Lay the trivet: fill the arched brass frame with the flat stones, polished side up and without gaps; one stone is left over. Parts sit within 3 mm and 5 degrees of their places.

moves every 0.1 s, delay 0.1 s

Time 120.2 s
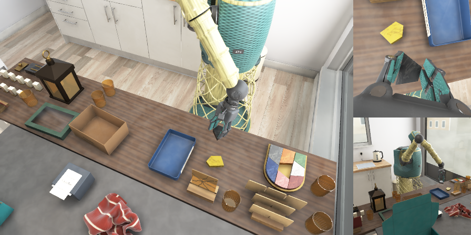C552 R545724404476595482437499577052e496579470

R551497467499491499500
R551499467500491500500
R552500466500490500500
R553501466499490499500
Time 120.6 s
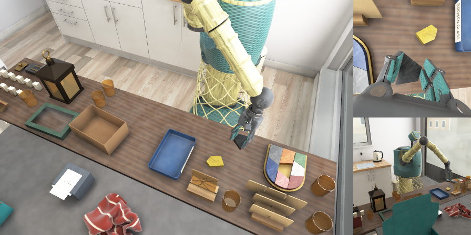C552 R568723390479595479427498568052e509586460

R552502466499491499500
R551503466499491500500
R551505467499491500500
R548505469499492499500
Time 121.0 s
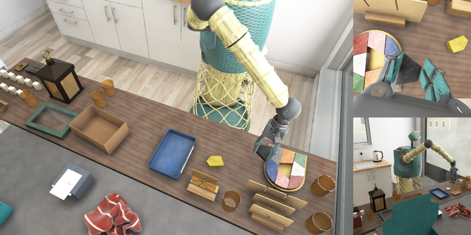C552 R592724376482595476418499557052e523597450

R543506472499492499500
R534507477499494500500
R526509483498495500500
R516509489
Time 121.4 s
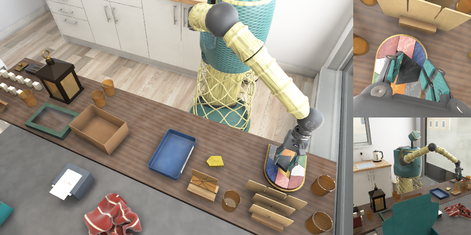C552 R610727365484595474413499549052e536609443

R508509494499498499500
R503506497
R501505499500500500500
R500503500
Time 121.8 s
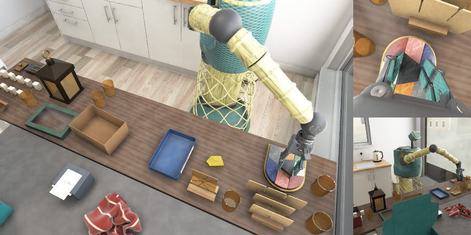C552 R613731363486595473411500546052e539613441

R500502500
R499501500
hold
hold
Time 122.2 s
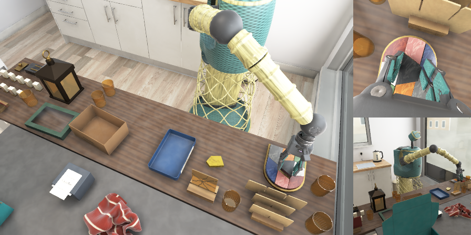C552 R613732363486595473411500546052e540614441

hold
R500500500
R500501500
R500502500
R500503500
R499504500
